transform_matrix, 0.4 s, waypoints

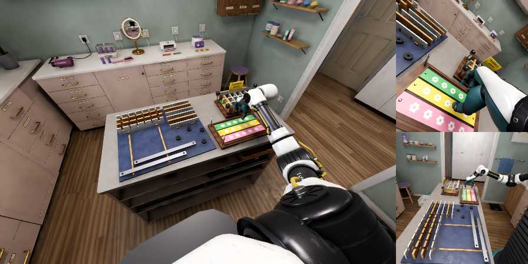R 516 -525 133, 2 0 -100, 100 -6 2, 33, tips 15 13 125, 15 80 125, 6 43 74, -10 40 66, -21 39 60. Base. Head -26 48. Camera 57 -43 674, 60 -29 -74, -44 -90 -1
matrix: 0.064 0.998 0.016 0.516 0.998 -0.063 -0.004 -0.525 -0.003 0.016 -1.000 0.133; gripper: 0.033; thumb: 0.015 0.013 0.125; index: 0.015 0.080 0.125; middle: 0.006 0.043 0.074; ring: -0.010 0.040 0.066; little: -0.021 0.039 0.060
base: 0.000 0.000 0.000
head: -0.452 0.838

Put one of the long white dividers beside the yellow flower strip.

matrix: 0.063 0.998 0.011 0.521 0.998 -0.063 -0.006 -0.524 -0.006 0.011 -1.000 0.131
base: 0.049 0.028 0.168
